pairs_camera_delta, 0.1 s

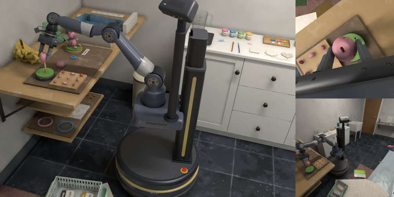R -600 -241 1944, -31 94 14, -84 -34 42, 51. Base. Camera 1095, 5 -82 -57

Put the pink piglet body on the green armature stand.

position x=+1 y=+4 z=+3 rotation rx=+0.1 ry=+0.0 rz=+0.0 grip=-6 | base forward=+0 left=+0 turn_left=+0.0
